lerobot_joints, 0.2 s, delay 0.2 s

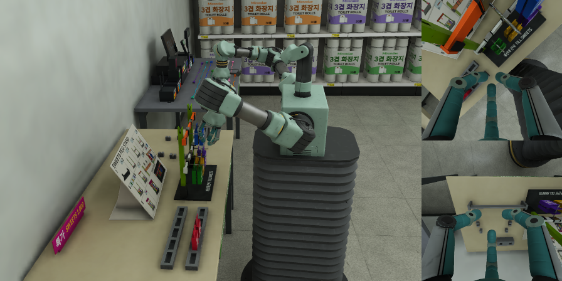R joints 136 73 -122 96 146 -120 -2, 423 -479 314, 4 5 -100, 44 90 6, 44, tips 0 -30 147, 26 15 147, -26 15 146. L joints 125 23 -106 128 -108 83 -26, 407 48 296, 31 -6 -95, -25 -97 -2, 16, tips 0 16 147, 14 -8 147, -13 -8 147. Torso joints 345. Base. Camera 117 1583 1052, 16 -89 -44, -99 -16 -3
{"right_j1.pos": 136.0, "right_j2.pos": 72.6, "right_j3.pos": -122.3, "right_j4.pos": 96.0, "right_j5.pos": 146.3, "right_j6.pos": -120.2, "right_j7.pos": -1.9, "right_grip.pos": 31, "right_thumb_x.pos": 0.0, "right_thumb_y.pos": -30.1, "right_thumb_z.pos": 146.8, "right_index_x.pos": 25.8, "right_index_y.pos": 14.8, "right_index_z.pos": 146.5, "right_middle_x.pos": -26.2, "right_middle_y.pos": 15.2, "right_middle_z.pos": 146.5, "left_j1.pos": 124.7, "left_j2.pos": 22.9, "left_j3.pos": -105.6, "left_j4.pos": 128.0, "left_j5.pos": -108.2, "left_j6.pos": 83.4, "left_j7.pos": -25.9, "left_grip.pos": 12, "left_thumb_x.pos": 0.0, "left_thumb_y.pos": 16.4, "left_thumb_z.pos": 146.7, "left_index_x.pos": 14.2, "left_index_y.pos": -8.3, "left_index_z.pos": 147.1, "left_middle_x.pos": -13.5, "left_middle_y.pos": -8.3, "left_middle_z.pos": 147.0, "t1.pos": 345.0, "forward.pos": 0.0, "left.pos": 0.0, "turn_left.pos": 0.0}

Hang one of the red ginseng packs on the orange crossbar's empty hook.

{"right_j1.pos": 136.0, "right_j2.pos": 72.7, "right_j3.pos": -122.3, "right_j4.pos": 96.0, "right_j5.pos": 146.3, "right_j6.pos": -120.2, "right_j7.pos": -2.0, "right_grip.pos": 31, "right_thumb_x.pos": 0.0, "right_thumb_y.pos": -30.1, "right_thumb_z.pos": 146.8, "right_index_x.pos": 25.9, "right_index_y.pos": 14.8, "right_index_z.pos": 146.2, "right_middle_x.pos": -26.5, "right_middle_y.pos": 15.5, "right_middle_z.pos": 146.5, "left_j1.pos": 119.7, "left_j2.pos": 44.3, "left_j3.pos": -111.8, "left_j4.pos": 133.3, "left_j5.pos": -109.4, "left_j6.pos": 79.6, "left_j7.pos": -34.2, "left_grip.pos": 12, "left_thumb_x.pos": 0.0, "left_thumb_y.pos": 16.5, "left_thumb_z.pos": 146.7, "left_index_x.pos": 14.3, "left_index_y.pos": -8.4, "left_index_z.pos": 147.1, "left_middle_x.pos": -13.6, "left_middle_y.pos": -8.4, "left_middle_z.pos": 147.0, "t1.pos": 344.9, "forward.pos": 0.0, "left.pos": 0.1, "turn_left.pos": 0.0}
